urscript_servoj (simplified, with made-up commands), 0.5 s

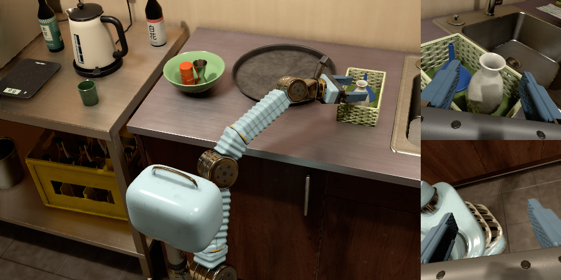R joints 13 -26 -14 113 26 89 92, 287 -290 853, 28 71 -64, 87 -47 -14, 94. L joints 37 6 22 57 3 39 154, 595 509 1071, 95 13 -28, 13 -99 0, 78. Torso joints 251. Camera -8 -706 2053, 9 74 -66, 98 -18 -7
right: servoj([0.2356, -0.4520, -0.2514, 1.9731, 0.4503, 1.5528, 1.6118])
right: rq_move(0)
left: servoj([0.6431, 0.1113, 0.3793, 1.0029, 0.0579, 0.6851, 2.6897])
left: rq_move(43)
set_torso([0.251])

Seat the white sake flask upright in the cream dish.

right: servoj([0.2357, -0.4526, -0.2513, 1.9728, 0.4500, 1.5536, 1.6121])
left: servoj([0.5944, 0.1787, 0.3729, 0.9351, -0.0090, 0.6682, 2.7294])
